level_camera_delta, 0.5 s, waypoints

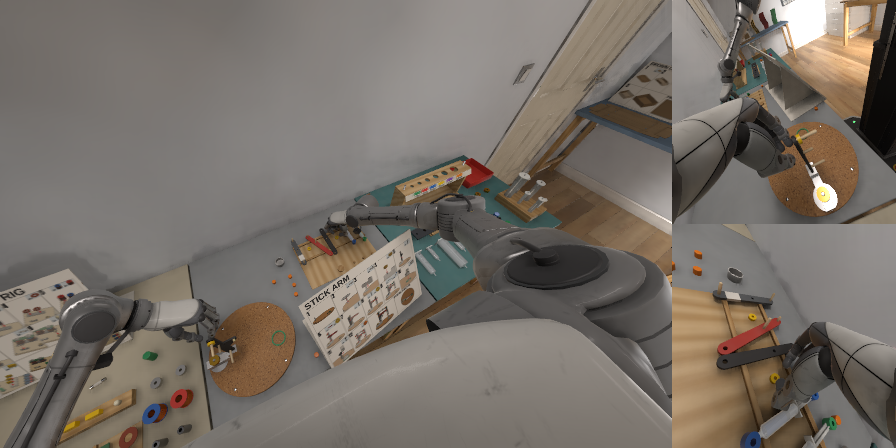R 5 820 578, 0 100 0, -94 0 35, 9, tips 17 33 122, 18 69 123, 7 47 80, -11 43 72. L -341 636 129, 10 98 -19, -88 0 -48, 11, tips 16 -37 134, 24 -64 135, 7 -64 135, -11 -65 131. Base. Head -24 52. Camera 850, 0 79 61, 100 0 0

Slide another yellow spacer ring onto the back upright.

R499524499500502500500t500501499i500500500m500499500r500501500 L500500500500500500499t500500500m500500500r500500500 B500500500
